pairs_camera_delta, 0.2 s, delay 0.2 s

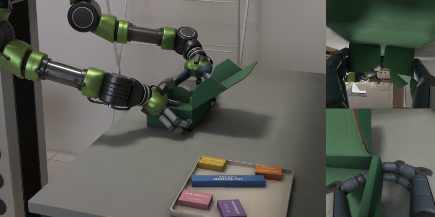R 73 44 1433, 82 55 13, -15 43 -89, 9, tips 0 -15 126, 12 11 130, -12 10 129. L 82 -41 1620, -27 79 -55, 95 11 -31, 126, tips 0 75 144, 12 -68 145, -12 -71 148. Base. Camera 558, 2 -94 -35

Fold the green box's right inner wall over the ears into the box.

R: position x=-5 y=+22 z=+9 rotation rx=+1.4 ry=+1.6 rz=-0.3 grip=-9 thumb thumb_x=+0 thumb_y=+11 thumb_z=-7 index index_x=+0 index_y=-11 index_z=-6 middle middle_x=+0 middle_y=-10 middle_z=-5 | L: position x=+1 y=+1 z=+0 rotation rx=+0.1 ry=+0.4 rz=+0.0 grip=-14 thumb thumb_x=+0 thumb_y=-13 thumb_z=+4 index index_x=+0 index_y=+21 index_z=+4 middle middle_x=+0 middle_y=+6 middle_z=+2 | base forward=+0 left=+0 turn_left=+0.0
